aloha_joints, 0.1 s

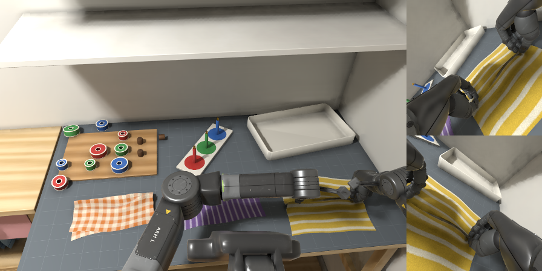R joints 110 49 -80 83 -102 66 -161, 686 -270 26, 0 0 -100, 96 28 0, 0, tips 16 39 123, 21 53 125, 4 52 125, -12 48 122, -27 50 110. L joints 113 0 -84 76 57 -89 77, 623 -97 25, 0 0 -100, -100 -4 0, 2, tips 16 -48 120, 20 -61 124, 4 -70 124, -12 -65 122, -28 -68 109. Torso joints 98. Base. Camera -63 11 855, 72 20 -67, 28 -96 1
[1.977, -0.002, -1.467, 1.322, 0.999, -1.546, 1.337, 0.02, 0.016, -0.048, 0.120, 0.020, -0.061, 0.124, 0.004, -0.070, 0.124, -0.012, -0.065, 0.122, -0.028, -0.068, 0.109, 1.924, 0.859, -1.401, 1.441, -1.776, 1.150, -2.816, 0.00, 0.016, 0.039, 0.123, 0.021, 0.053, 0.125, 0.004, 0.052, 0.125, -0.012, 0.048, 0.122, -0.027, 0.050, 0.110, 0.098, 0.000, 0.000, 0.000]

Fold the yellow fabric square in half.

[1.984, -0.004, -1.461, 1.318, 1.004, -1.552, 1.332, 0.00, 0.016, -0.050, 0.120, 0.020, -0.059, 0.123, 0.004, -0.069, 0.124, -0.012, -0.064, 0.122, -0.027, -0.067, 0.109, 1.931, 0.857, -1.398, 1.437, -1.771, 1.160, -2.819, 0.00, 0.016, 0.048, 0.120, 0.020, 0.047, 0.123, 0.005, 0.048, 0.123, -0.012, 0.048, 0.122, -0.027, 0.050, 0.109, 0.098, 0.000, 0.000, 0.000]
